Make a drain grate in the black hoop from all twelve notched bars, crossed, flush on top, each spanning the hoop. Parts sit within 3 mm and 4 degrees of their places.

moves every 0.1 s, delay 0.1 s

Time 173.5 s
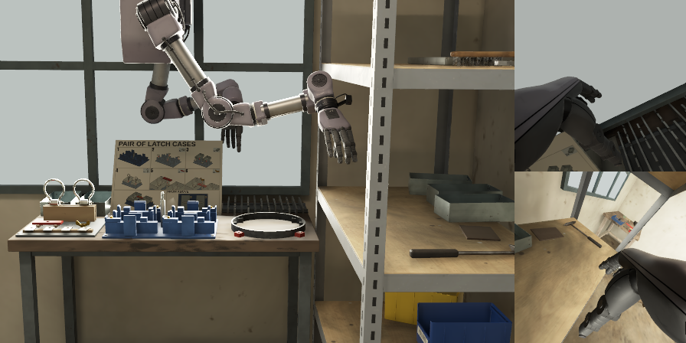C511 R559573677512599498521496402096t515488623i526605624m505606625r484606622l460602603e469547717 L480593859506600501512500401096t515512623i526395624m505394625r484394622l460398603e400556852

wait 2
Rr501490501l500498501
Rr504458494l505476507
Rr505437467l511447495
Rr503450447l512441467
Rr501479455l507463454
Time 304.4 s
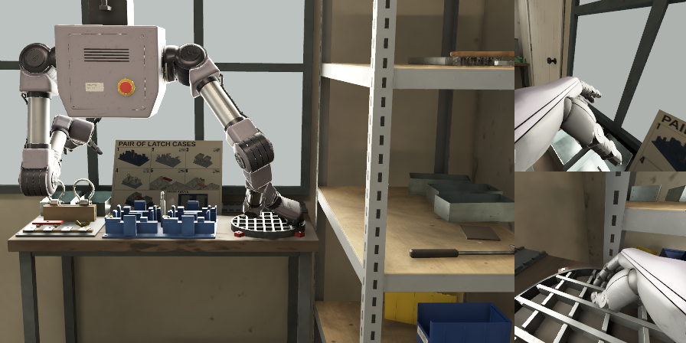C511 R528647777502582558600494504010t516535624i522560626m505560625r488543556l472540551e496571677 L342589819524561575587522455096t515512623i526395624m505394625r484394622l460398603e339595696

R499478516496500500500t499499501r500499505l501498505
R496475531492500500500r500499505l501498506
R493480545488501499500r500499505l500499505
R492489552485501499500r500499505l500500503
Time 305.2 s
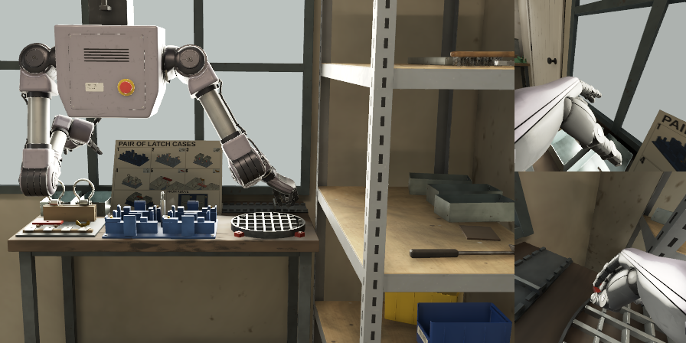C511 R524636805503594534600495505011t515534625i522560626m505559625r489541565l473538559e489587705 L342589819523561576587522455096t515512623i526395624m505394625r484394622l460398603e339595695

R491497557484500499500
R492498556485500498500
R492499555486500498500
R493501551487501499500
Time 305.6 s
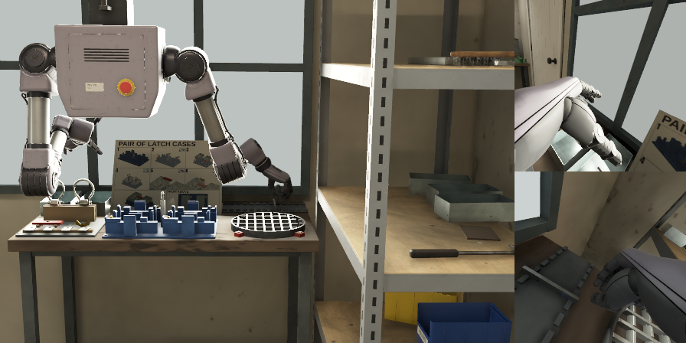C511 R521635827504599511600495505011t515534625i522560626m505559625r489540566l473538559e476591740 L342589819523561576587522455096t515512623i526395624m505394625r484394622l460398603e339595695

R494505541489501499500
R496508530492500499500
R497510516495500499500
R499509506
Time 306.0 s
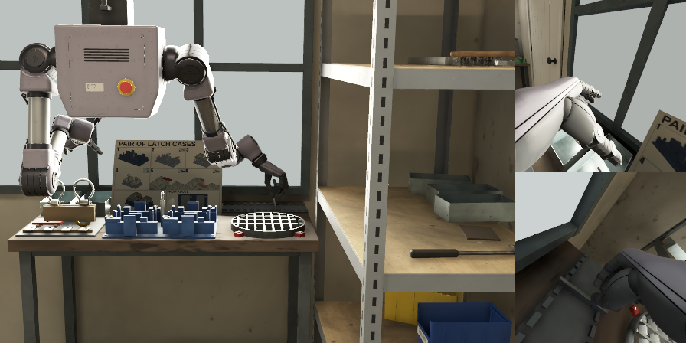C511 R519637844505600494600495506011t515534625i522560626m505559625r489540566l473538559e467580767 L342589820523561576587522455096t515512623i526395624m505394625r484394622l460398603e339595695

R500506501
hold
hold
R497506499501499500500
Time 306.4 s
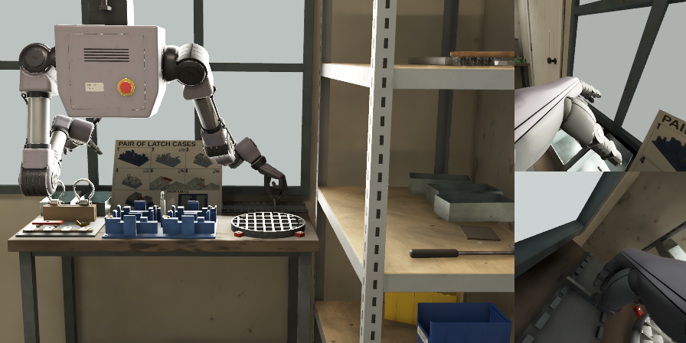C511 R518640846505600493600495506011t515534625i522560626m505559625r489540566l473538559e466578771 L342589819524561575587522455096t515512623i526395624m505394625r484394622l460398603e339595695

R495512499
R495513499500499500500
R498509500
R500505500
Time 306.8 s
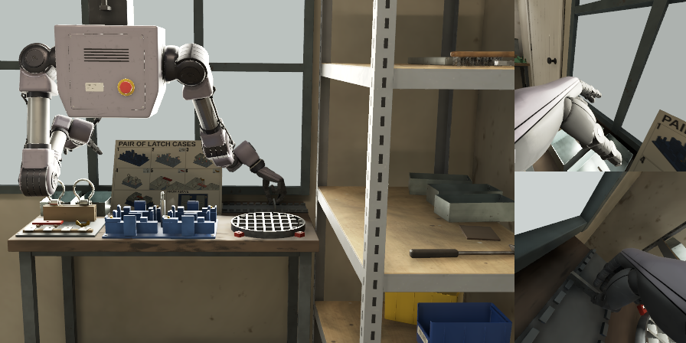C511 R517643846506600493600495507011t515534625i522560626m505559625r489540566l473538559e465578771 L342589819523561575587522455096t515512623i526395624m505394625r484394622l460398603e339595696

hold
R500500500
Rt500502500i500497500m500499501
Rt500506500i499494500m500496501
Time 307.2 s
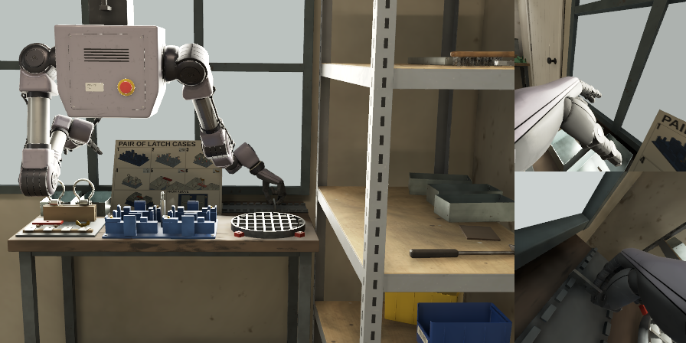C511 R517644846506600493600495507011t515534625i522560626m505559625r489540566l473538559e465578771 L342589819524561575587522455096t515512623i526395624m505394625r484394622l460398603e339595696

Ri499494500m500495500
Rt500506500m500494500
Rt500502499m500499499
Rt502518493i499489496m500492496r500500499l500500499
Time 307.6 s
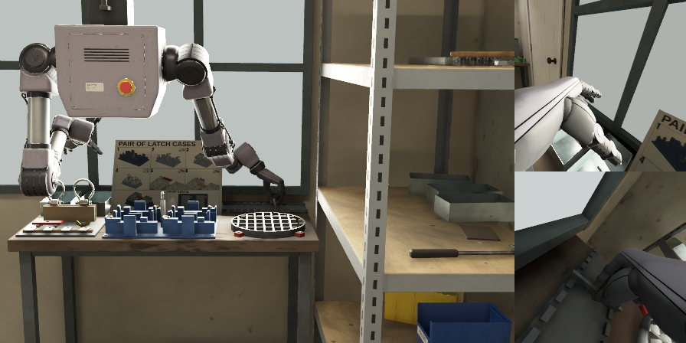C511 R517644846506600493600495507003t515538625i521556626m505556626r489540566l473538559e465578771 L342589819524561575587522455096t515512623i526395624m505394625r484394622l460398603e339595696

Rt505534482i498481491m500484490r500500497l500500497
Rt507543474i498475487m500479487
R500499500t507541474i498475487r500500497l500500498
R500493501m500479487r500500497l500500498
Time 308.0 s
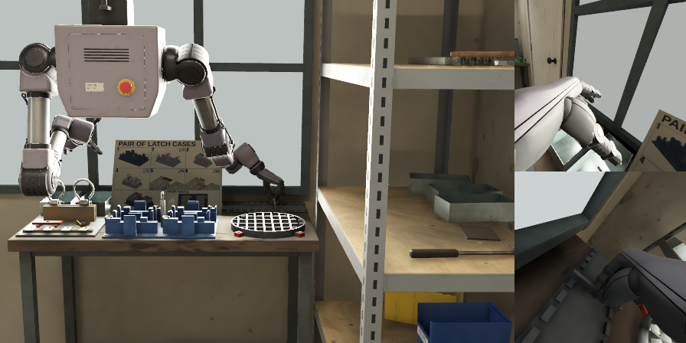C511 R517645846506600493600495507000t514541624i521555626m505555625r489541563l473538557e465578771 L342589819524561575587522455096t515512623i526395624m505394625r484394622l460398603e339595696

R500487500i498474487l500500498
R500479499r500500497l500500498
R501475494
R506477480r500501497l500501498
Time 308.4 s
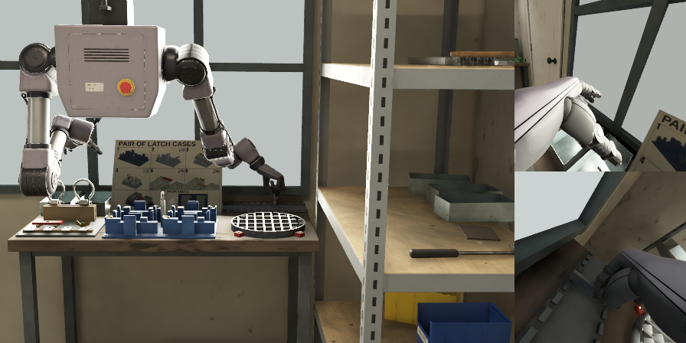C511 R517638845506600494600495507000t514541624i521555626m505555625r489541559l473538554e465579769 L342589819524561575587522455096t515512623i526395624m505394625r484394622l460398603e339595696

R511486464
R513495453
R514499450r500501499l500501498
R514500449500501500500
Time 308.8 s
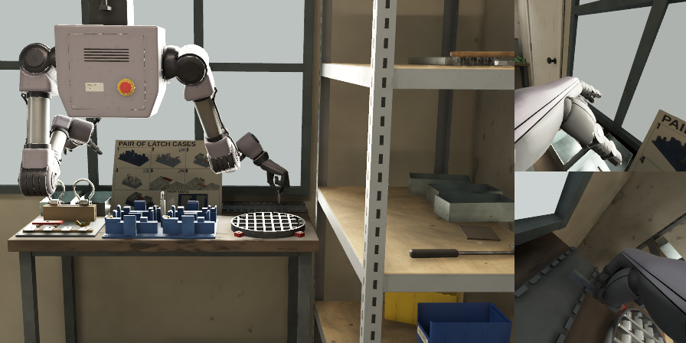C511 R521633830506600494600495507000t514541624i521555626m505555625r488542557l473539553e471587754 L342589819524561575587522455096t515512623i526395624m505394625r484394622l460398603e339595696

R514501448
R514501448
R514501449
R514500449
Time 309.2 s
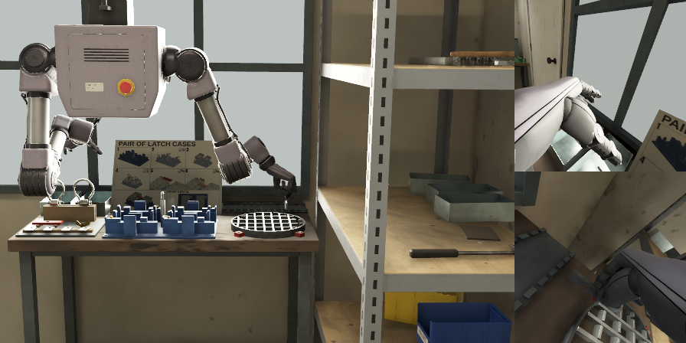C511 R526634808506600494600495506000t514541624i521555626m505555625r488542556l472540551e482590731 L342589819524561575587522455096t515512623i526395624m505394625r484394622l460398603e338595696

R514501450499501501500
R513501454
R512502459
R509504466
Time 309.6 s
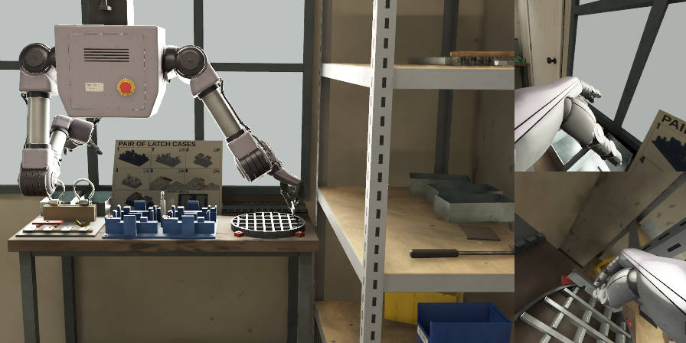C511 R532634787505600493600495506000t514541624i521555626m505555625r488542556l472540551e496583708 L342589819524561575587522455096t515512623i526395624m505394625r484394622l460398603e338595696

R507506474
R504506485
R502506494
hold
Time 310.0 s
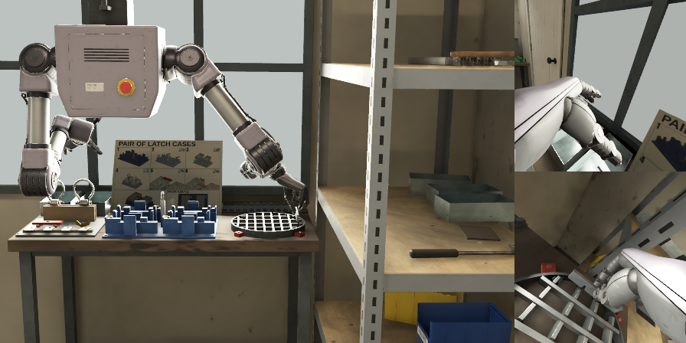C511 R534637777505600493600495506000t514541624i521555626m505555625r488542556l472540551e503576698 L342589819524561575587522455096t515512623i526395624m505394625r484394622l460398603e339595696

hold
R500500500
hold
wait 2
R500501500501500498500t508540476i498473486r500501499l500501500
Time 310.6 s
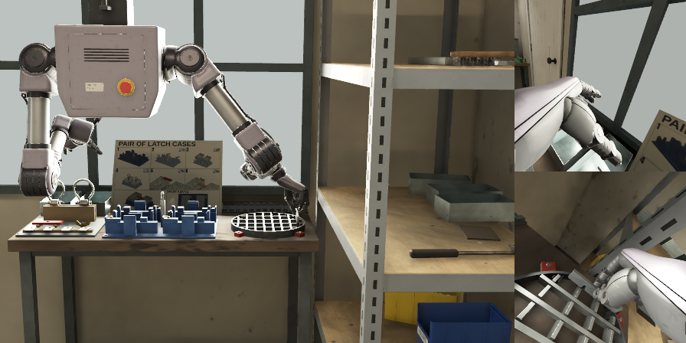C511 R534638777505600493600495506000t514541624i521555626m505555625r488542556l472540551e503576698 L342589819524561575587522455096t515512623i526395624m505394625r484394622l460398603e339595696

R499502500502499497500
R497502499502499497500
R498502499501499497500
R500504500
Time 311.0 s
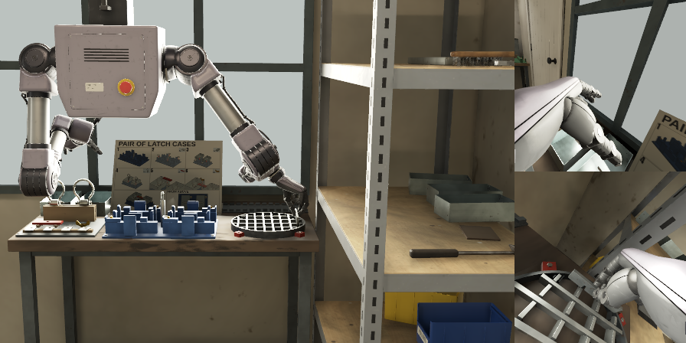C511 R534638777508600495599492506000t515541624i521555626m505555625r488543555l472540551e500577696 L342589819523561575587522455096t515512623i526395624m505394625r484394622l460398603e339595696

R501506500
R502505500
R503504501
R504504500
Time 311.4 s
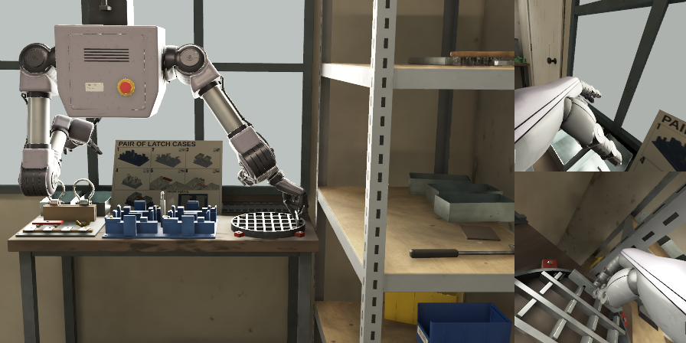C511 R534640777510599495599491507000t515541624i521555626m505555625r488543555l472540551e498579696 L342589819524561575587522455096t515512623i526395624m505394625r484394622l460398603e339595696

R503504500
R501505500
R500507500
R500507500
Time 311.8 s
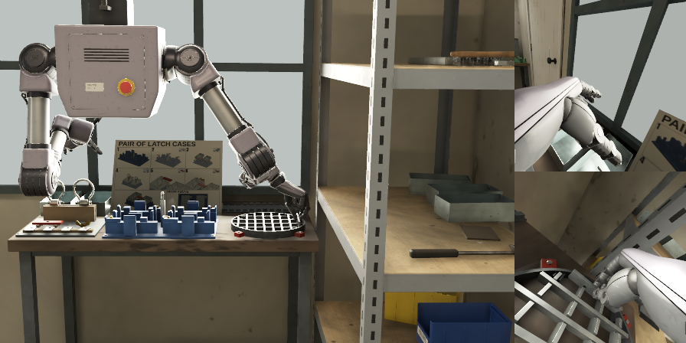C511 R535642777510599495599490507000t515541624i521555626m505555625r488543555l472540551e498580697 L342589819524561575587522455096t515512623i526395624m505394625r484394622l460398603e339595696

R500506500
R500505500
R500504500
hold
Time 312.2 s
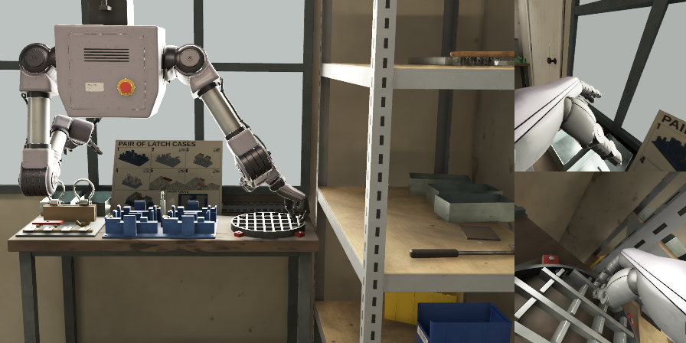C511 R535645777510599495599491507000t515541624i521555626m505555625r488543555l472540551e496581698 L342589819524561575587522455096t515512623i526395624m505394625r484394622l460398603e339595696

hold
Rt504522490i499486494m500489494
Rt500501500i500499500m500499500
Rt500499500i500501500m500501500
